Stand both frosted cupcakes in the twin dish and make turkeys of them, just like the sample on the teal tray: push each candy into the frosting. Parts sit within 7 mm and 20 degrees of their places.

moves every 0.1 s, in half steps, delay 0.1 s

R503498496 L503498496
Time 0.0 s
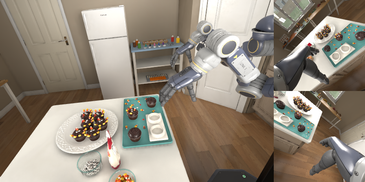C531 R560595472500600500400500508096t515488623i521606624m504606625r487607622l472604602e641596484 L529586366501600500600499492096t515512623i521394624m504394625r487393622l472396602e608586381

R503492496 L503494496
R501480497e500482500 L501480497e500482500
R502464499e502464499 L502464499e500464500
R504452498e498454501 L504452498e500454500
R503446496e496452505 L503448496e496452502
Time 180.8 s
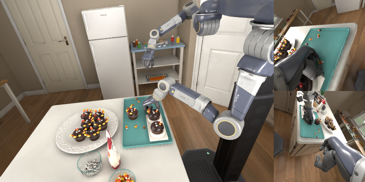C531 R512609500500600500447500415009t518530607i518564608m506543574r490541566l478539560e590525543 L508646421509599495585490448002t517466607i519442608m506456574r490460566l479461559e576612354

Lt500502499i500501499
Lt500500499i500501498m500500499r500500498l500500499
Lt500499498m500500497r500500497l500499498
L501498497t500497499i500503499
L502494499m500500497r500500497l500499498
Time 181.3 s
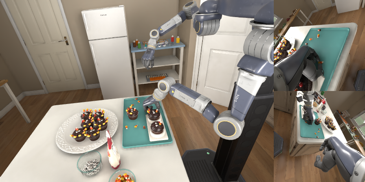C531 R512609500500600500447500415009t518530607i518564608m506543574r490541566l478539560e590525543 L508646421509599495585490448002t518467606i518443608m507456571r491460563l479460557e576612354

L502488499m500500497l500500498
L502482499i501504498r499499498
hold
hold
hold
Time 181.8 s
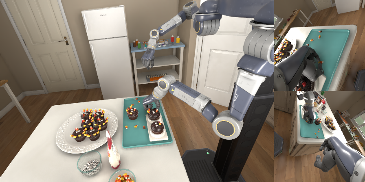C531 R512609500500600500447500415009t518530607i518564608m506543574r490541566l478539560e590525543 L508644422509599495585490448002t518466606i519443609m507456569r490459561l478460555e575611354

L503498496
hold
hold
hold
L503480496t500498499r500500499
L501458493t500497499i501505497m500500498r500499498l501499498
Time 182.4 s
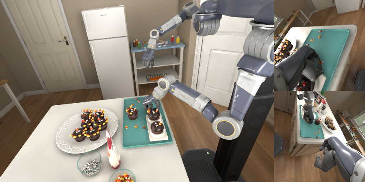C531 R512609500500600500447500415009t518530607i518564608m506543574r490541566l478539560e590525543 L508642421509599495585490448002t518466606i519443609m507456569r490459561l478460555e575611354

L496438479498502501500m500500497e468486487
L489426463496504505500r500499498
L488432447485514519500r500499498l500499498
L488446438476526533500m500499499
L490462438472536542500
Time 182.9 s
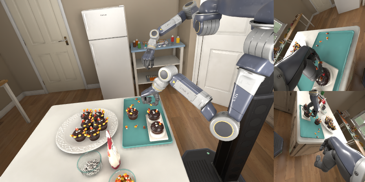C531 R511609500500600500447500415009t518530607i518564608m506543574r490541566l478539560e590525543 L504625410494599484580495440002t518466606i519443609m507456566r490458558l478459552e572609350

L494476440471538544500
L495486448477534542500
L496492457482528534500e598520537
L494494463485526532500
L494494463487526532500e611504622
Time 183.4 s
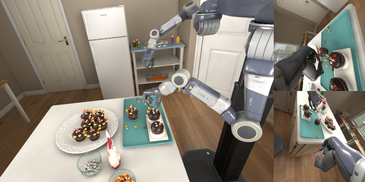C531 R512609500500600500447500416009t518530607i518564608m506543574r490541566l478539560e590525543 L501621397454585474558506418002t518466606i519443609m507455565r490458558l478458552e597615358

L495496460487526532500e592490619
L496502457485526532500e565484577
L496508453488528533500e544486536
L493516436490530532500e526492516
L497526429491526530500
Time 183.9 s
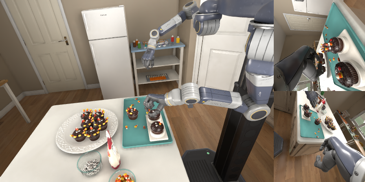C531 R512609500500600500446500416009t518530607i518564608m506543574r490541566l478539560e590525543 L498621386426565482532511406002t518466606i519443609m507455565r490458558l478458552e614612377

L507536449494514519500
L518540475
L520532492
L515520499
L506506499
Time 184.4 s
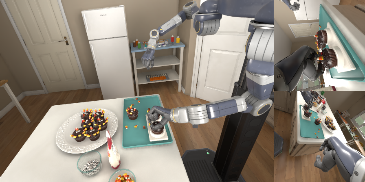C531 R512609500500600500447500415009t518530607i518564608m506543574r490541566l478539560e590525543 L500630379420558486525511404002t518466606i519443609m507455565r490458558l478458552e618609382

L500498496
L498496496
hold
hold
hold
hold
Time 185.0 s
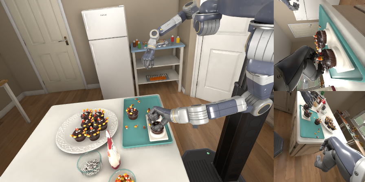C531 R512609500500600500447500415009t518530607i518564608m506543574r490541566l478539560e590525543 L500629379420558485525511404002t518466606i519443609m507455565r490458558l478458552e617610382

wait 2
Lm500500499
Lt500499500i500502499
Lt500501500i500499500m500500501
Lt500502500i500498500m500500501
Lt500503500i500497500
Lt500505500i499493500m500501502r500500502l500501502
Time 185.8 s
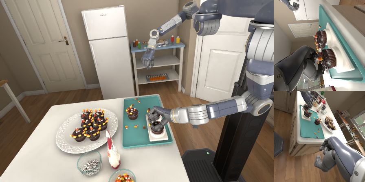C531 R512609500500600500447500415009t518530607i518564608m506543574r490541566l478539560e590525543 L500629379420558485525511404005t518468606i519442609m507455565r490458558l478458552e617610382

Lt500502500i499494499m500501505r500502503
Lt500501500m500501507r500501503l501502503
Ll500501502
Lm500500504r500500502
L504498498r500500502l500500502
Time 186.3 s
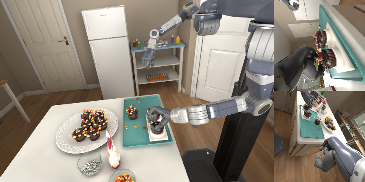C531 R512609500500600500447500415009t518530607i518564608m506543574r490541566l478539560e590525543 L500629379420558485525511404010t517470606i518436608m507456573r490459561l478460555e617610382

L506492499
L509486500r500500502
L509488500r500500502l501500502
Lr500500502
Lr500500502
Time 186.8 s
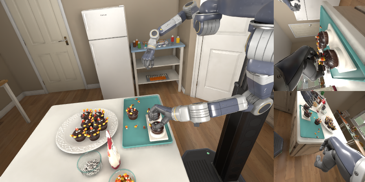C531 R512609500500600500447500415009t518530607i518564608m506543574r490541566l478539560e590525543 L501627379420558485525511404010t518470606i518436608m507456574r490459565l479460558e618609383

Ll500500501
L501498497t500502500i500498500r500501501
L506488503501498497500t499510501i499490500m500500501r500501501
L509474513502496495500t498515504i497482506
L508466537502490487500t497517512i497477517
L500466561506482477500t498517516i498486516
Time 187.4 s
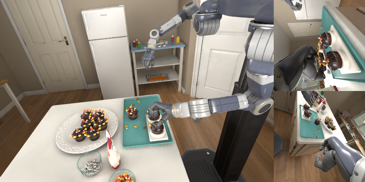C531 R512609500500600500447500415009t518530607i518564608m506543574r490541566l478539560e590525543 L502623383424562483529510405032t516484611i515418616m507456574r490460566l478461559e619609382

L495472568507480474500t501511513i500495509e470514473
L491480561507480478500t502507506i501499502e455520462
L491486557508482480500t501502502e438524438
L491490557508484480500t500501501e407522395
L493496551508486480500t500501500e376508366
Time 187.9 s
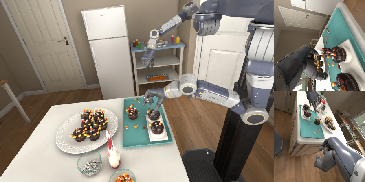C531 R512609500500600500447500415009t518530607i518564608m506543574r490541566l478539560e590525543 L500619400442578475547507412048t516496625i515410625m507456574r490460566l478461559e604615366

L495500547508486480500t499501500e366490385
L493500547508486480500
L490494550509488482500
L489498565511484478500
L482504586514478470500
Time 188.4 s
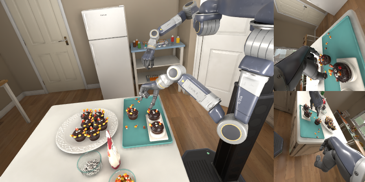C531 R511609500500600500447500415009t518530607i518564608m506543574r490541566l478539560e590525543 L498619414462588474560502420049t515497625i515410625m507456574r490460566l478461559e570609349

L479510601515474465500
L478518604517474464500
L480526601520476465500
L481534593521478467500
L484544578518482470500
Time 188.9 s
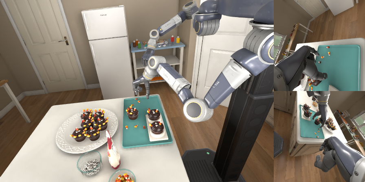C531 R511609500500600500447500415009t518530607i518564608m506543574r490541566l478539560e590525543 L492625442498599483576490436049t515497625i515410625m507456574r490460566l478461559e547597367

L489550560516486478500
L493548538511492487500
L498540514506496495500
L500526500
L503512496
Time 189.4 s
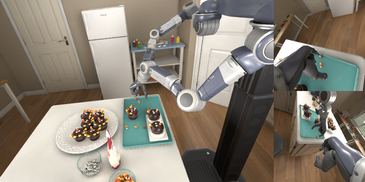C531 R512609500500600500447500415009t518530607i518564608m506543574r490541566l478539560e590525543 L491636451511599491579485441049t515497625i515410625m507456574r490460566l478461559e546595374

hold
hold
hold
L504508498
L505514497
L509514495
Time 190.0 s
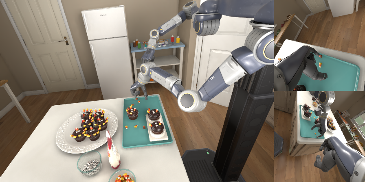C531 R512609500500600500447500415009t518530607i518564608m506543574r490541566l478539560e590525543 L491638451511599491579486440049t515497625i515410625m507456574r490460566l478461559e547596374

L509508495
L507506496502500499500
L509504495
L517504493i500501501e501502493
L525504491
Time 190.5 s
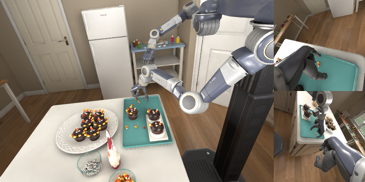C531 R512609500500600500447500415009t518530607i518564608m506543574r490541566l478539560e590525543 L492639451511599492579487440050t515497625i515408625m507456574r490460566l478461559e548597372

L529502487
L535502484
L537502485i500502500
L537502485
L536502486i501503500
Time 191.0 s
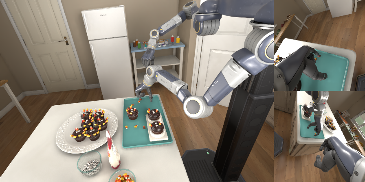C531 R512609500500600500447500415009t518530607i518564608m506543574r490541566l478539560e590525543 L500639448510599492579487440049t515497625i515409625m507456574r490460566l478461559e553601368

L536502486
L537502485
L535500484
L522492491
L509484495
